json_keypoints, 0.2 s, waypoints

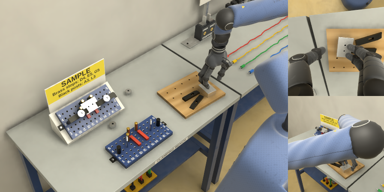R 621 -339 935, 0 0 -100, 7 100 0, 63, tips 0 -44 177, 15 42 178, -15 42 178. Base. Camera -259 766 2155, 57 -44 -70, -61 -79 1
{"arm": {"points": [621.2, -340.0, 1054.7, 618.5, -381.0, 934.5, 624.1, -297.8, 934.9], "thumb": [0.0, -43.6, 176.8], "index": [15.2, 42.5, 178.3], "middle": [-15.2, 42.1, 178.2]}, "base": [0.0, 0.0, 0.000]}

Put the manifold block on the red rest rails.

{"arm": {"points": [621.2, -337.9, 1062.2, 627.3, -378.6, 942.0, 614.8, -295.8, 942.5], "thumb": [0.0, -43.9, 176.8], "index": [15.2, 42.6, 178.2], "middle": [-15.2, 43.0, 178.2]}, "base": [0.0, 0.1, 0.000]}
